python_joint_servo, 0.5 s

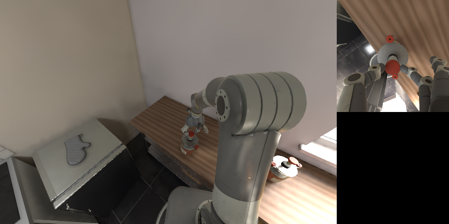R joints -26 17 -17 117 -8 55 53, 505 93 238, -1 1 -100, 47 -88 -1, 38, tips 0 -32 176, 30 102 173, 0 29 178, -30 102 173. Torso joints 899. Base. Camera 21 171 882, 71 13 -69, 18 -98 0
arm.servo_j([-0.458, 0.291, -0.290, 2.048, -0.134, 0.966, 0.925])
arm.gripper.move(0.038)
arm.move_thumb(0.000, -0.032, 0.176)
arm.move_index(0.030, 0.102, 0.173)
arm.move_middle(0.000, 0.029, 0.178)
arm.move_ring(-0.030, 0.102, 0.173)
torso.move(0.899)
base.move(0.000, 0.000, 0.000)

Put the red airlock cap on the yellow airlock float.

arm.servo_j([-0.463, 0.268, -0.294, 2.038, -0.158, 1.005, 0.923])
arm.gripper.move(0.049)
arm.move_thumb(0.000, -0.038, 0.176)
arm.move_index(0.030, 0.109, 0.169)
arm.move_middle(0.000, 0.035, 0.178)
arm.move_ring(-0.030, 0.109, 0.169)
